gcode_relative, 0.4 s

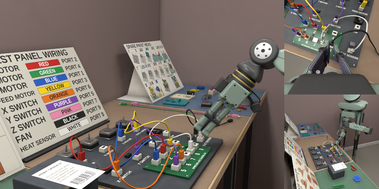R 714 49 931, 56 -20 -80, -36 -93 -2, 10. Base. Camera 1065 800 1199, -23 -95 -22, -97 23 0

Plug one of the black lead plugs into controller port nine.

G91 G1 X1.9 Y-0.4 Z-10.1 A-0.4 B0.6 C0.5 S0.4
